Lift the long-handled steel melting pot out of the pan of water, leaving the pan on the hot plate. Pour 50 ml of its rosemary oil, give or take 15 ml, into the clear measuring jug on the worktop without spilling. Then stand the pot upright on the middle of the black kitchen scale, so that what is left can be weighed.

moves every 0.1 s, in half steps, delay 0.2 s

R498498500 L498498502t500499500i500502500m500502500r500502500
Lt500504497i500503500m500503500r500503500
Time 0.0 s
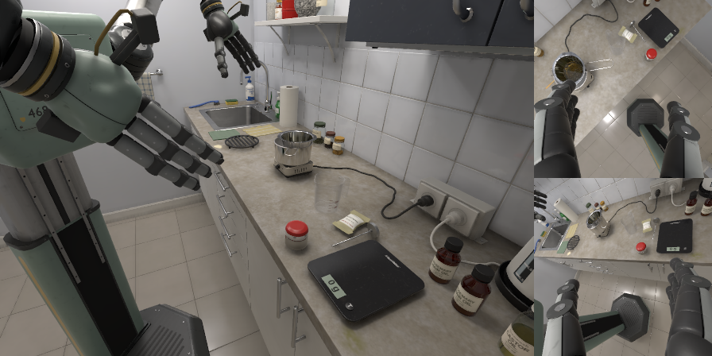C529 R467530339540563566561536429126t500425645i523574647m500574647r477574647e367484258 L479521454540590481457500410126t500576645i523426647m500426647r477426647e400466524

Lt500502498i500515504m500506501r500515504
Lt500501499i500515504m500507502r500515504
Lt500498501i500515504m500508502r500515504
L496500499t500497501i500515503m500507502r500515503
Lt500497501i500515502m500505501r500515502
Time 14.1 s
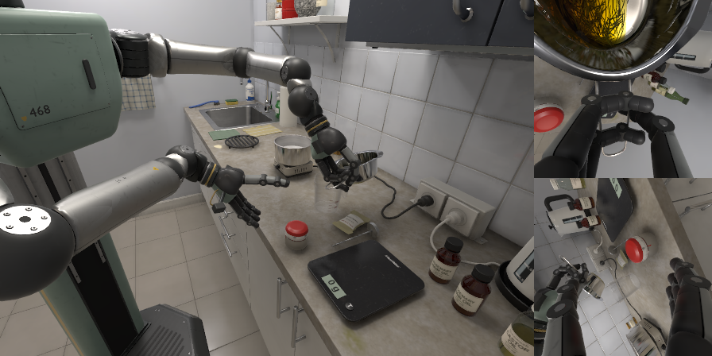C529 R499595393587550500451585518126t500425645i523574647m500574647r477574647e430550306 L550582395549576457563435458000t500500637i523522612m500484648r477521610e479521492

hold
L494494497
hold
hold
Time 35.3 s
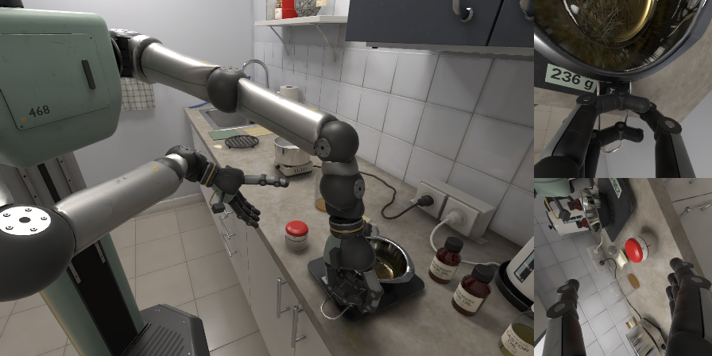C529 R499595393587550500451585517126t500425645i523574647m500574647r477574647e430550306 L542614337517595472569468435033t500520646i523517612m500469651r477520613e477527406

Lt500511499i500506499m500491499
Lt500512499i500505498m500491498r500500499
Lt500516499i500500499m500491498
Lt500518498i500497500m500491498
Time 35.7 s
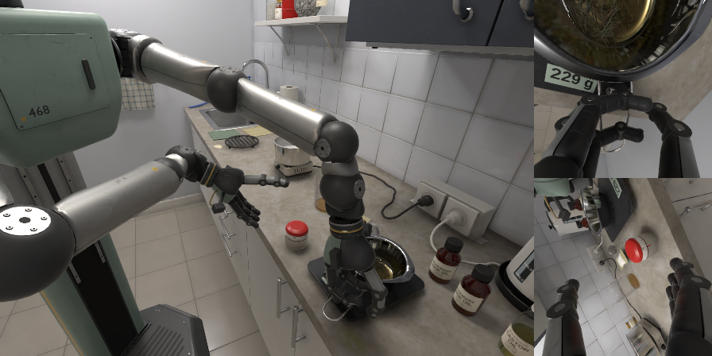C529 R499595393587550500451585517126t500425645i523574647m500574647r477574647e430550306 L542614337517595472569468435058t500535646i523522612m500459650r477520612e476527406

Lt500515498m500492498r500500499
Lt500511499m500493499
Lt500508499m500490498
L493492507t500506500m500489498r500500501
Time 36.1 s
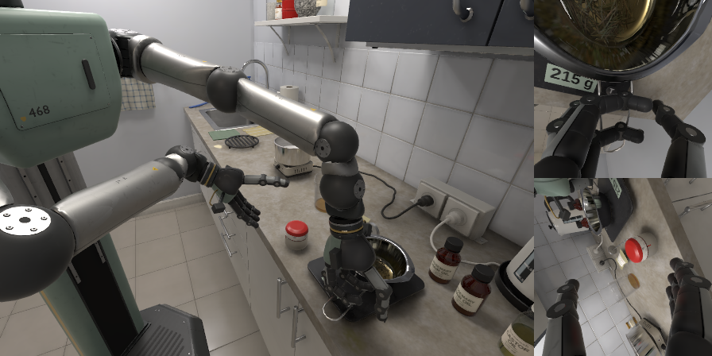C529 R499595393587550500451585517126t500425645i523574647m500574647r477574647e430550306 L542614337517594472569468435085t500553645i523520612m500450648r477520611e476527406

L490478511m500489498r500499502
L488462514498500500500m500498500r500499503
L487452516m500505501
L487450518t500498500m500507501r500500501
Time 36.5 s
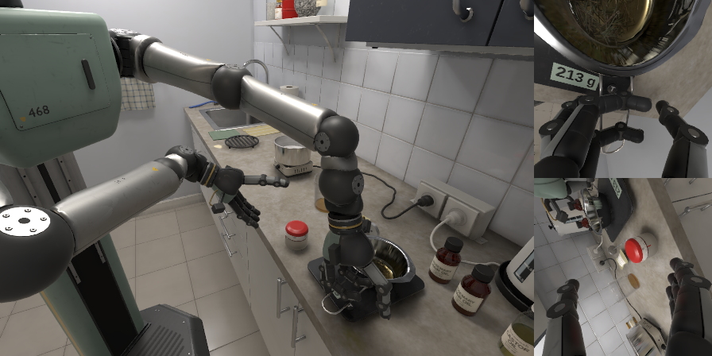C529 R499595393587550501451585518126t500425645i523574647m500574647r477574647e430550306 L541611337517594472569468435102t500559645i523520612m500439646r477519612e479526410

L481448517t500497500r500501499
L479452517
L481460515t500497500
L486474510r500500499
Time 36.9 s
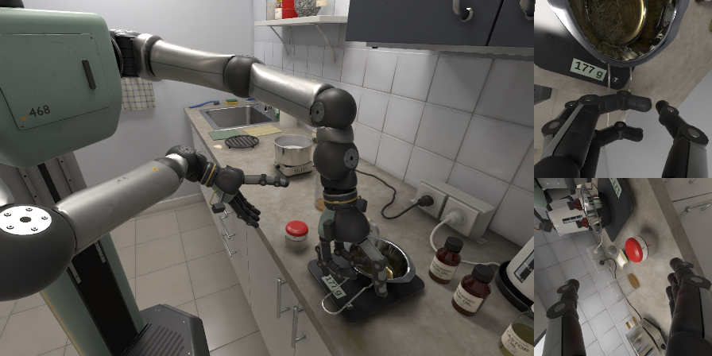C529 R499595393587550501451585517126t500425645i523574647m500574647r477574647e430550306 L538601341517594471569468435095t500558645i523520612m500445647r477519613e485522421

L491488505t500499500
L496496501
hold
hold
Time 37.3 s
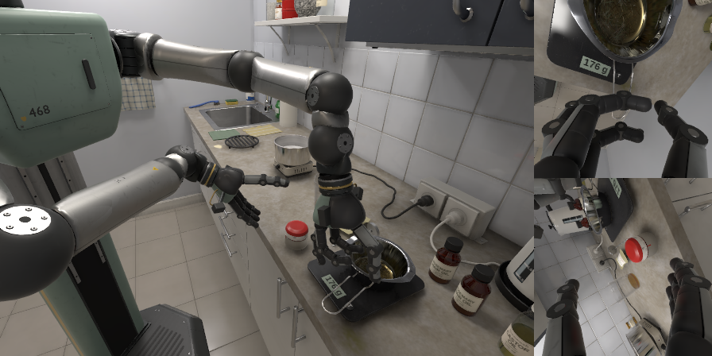C529 R499595393587550500451585517126t500425645i523574647m500574647r477574647e430550306 L536596343517594471569468435093t500556645i523520612m500445647r477520612e486520426

hold
hold
L497500504
hold
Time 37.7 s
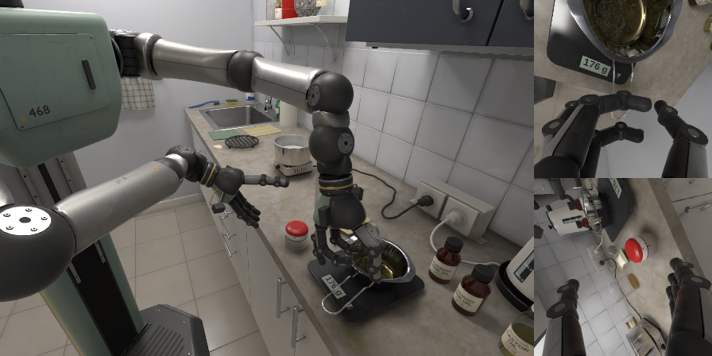C529 R499595393587550500451585517126t500425645i523574647m500574647r477574647e430550306 L536596343517594471569468435093t500556645i523520612m500445647r477520612e486520426

hold
hold
L485484508t500488500i500455532m500512500r500456532
L475470518t500492500i500444534m500509500r500444534
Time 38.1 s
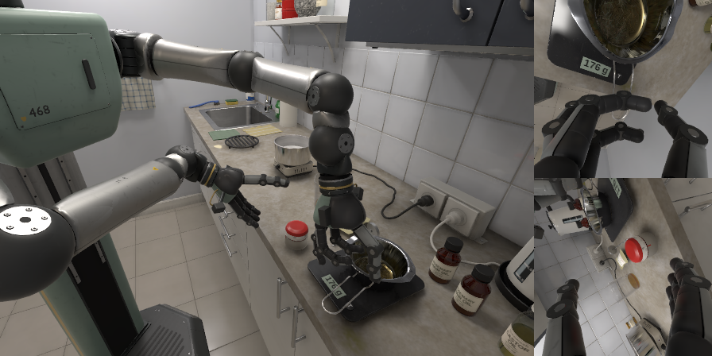C529 R499595393587550500451585517126t500425645i523574647m500574647r477574647e430550306 L537596343517594471569468435093t500556645i523520612m500445647r477520612e486520426

L468460525t500496500i500444528m500503499r500444528
L463456529t500505500i500454509m500494500r500453509
L463452529t500509500i500469502m500490500r500469502e508474538
L465456527t500512500i500477500m500489500r500476500e507464533
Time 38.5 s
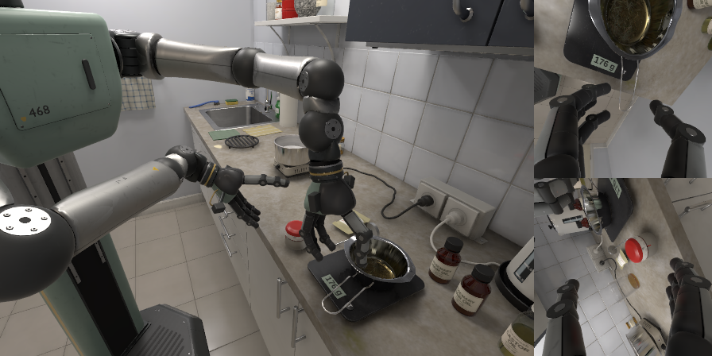C529 R499595393587550500451585517126t500425645i523574647m500574647r477574647e430550306 L531590347517594471569468435079t500549645i523469646m500452647r477469646e488519433

L473468520t500511500i500483500m500488500r500484500e505472521
L482480513t500511500i500486500m500488500r500487500e502480512
L491490507t500511500i500487500m500490500r500488500
Lt500513499i500490499m500493500
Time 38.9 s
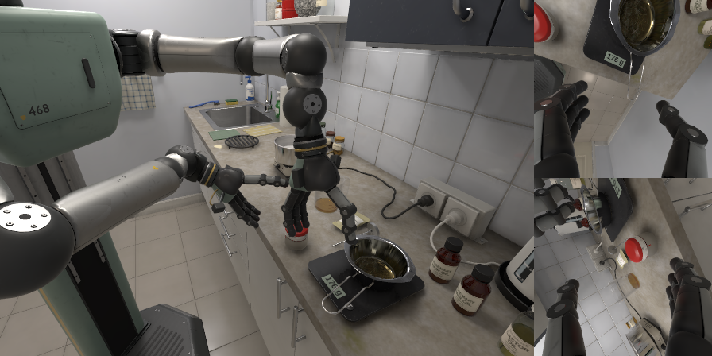C529 R499595393587550500451585517126t500425645i523574647m500574647r477574647e430550307 L525582352517594471569468435104t500561645i523440647m500439647r477440647e490513442

Li500493500m500493500r500493500
Lt500507500i500496500r500495500
Lm500496500r500497500
hold
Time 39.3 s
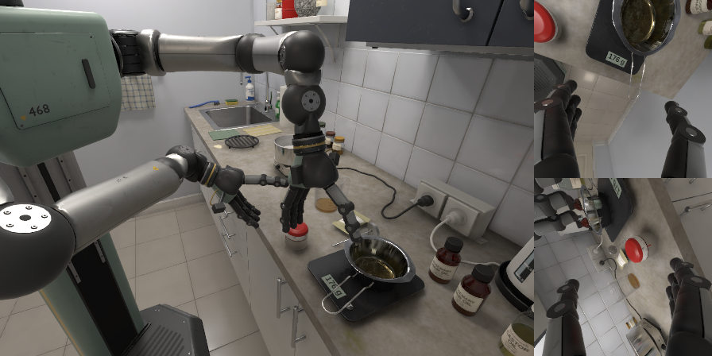C529 R499595393587550500451585517126t500425645i523574647m500574647r477574647e430550307 L525581353517594471569468435126t500573645i523427647m500428647r477428647e490511443

L496498499
hold
hold
hold
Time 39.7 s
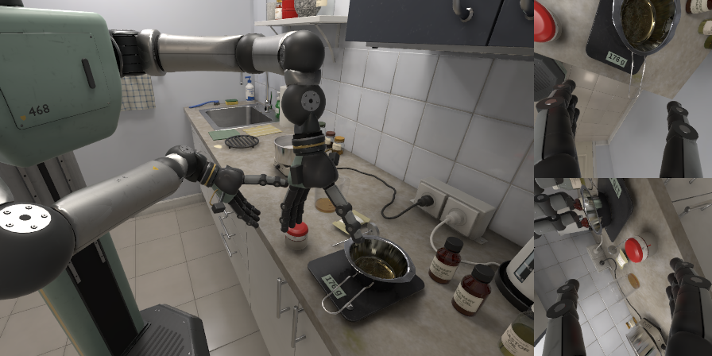C529 R499595393587550500451585517126t500425645i523574647m500574647r477574647e430550307 L525581353517594471569468435126t500576645i523426647m500425647r477426647e490511443

hold
hold
hold
hold
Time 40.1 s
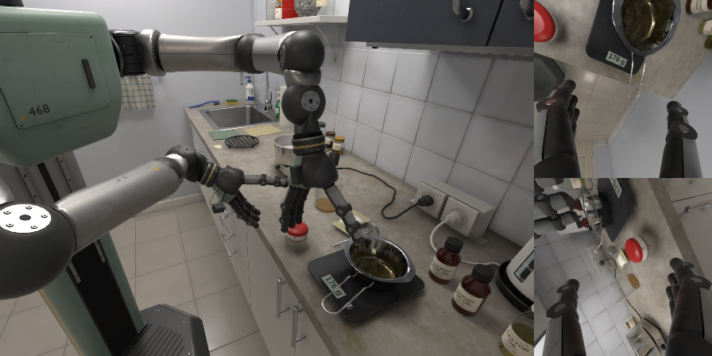C529 R499595393587550500451585517126t500425645i523574647m500574647r477574647e430550307 L525581353517594471569468435126t500576645i523426647m500426647r477426647e490511443

hold
hold
hold
hold
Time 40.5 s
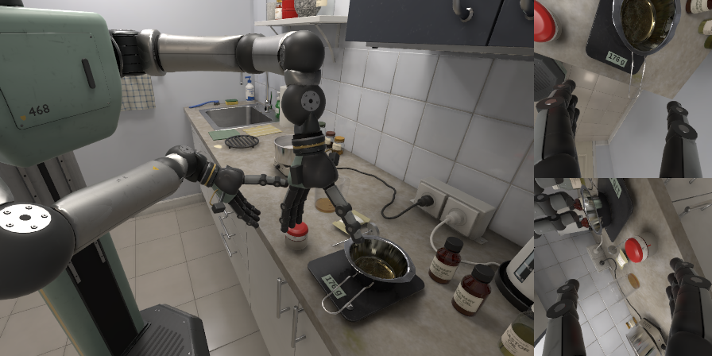C529 R499595393587550500451585517126t500425645i523574647m500574647r477574647e430550307 L525581353517594471569468435126t500576645i523426647m500426647r477426647e490511443

hold
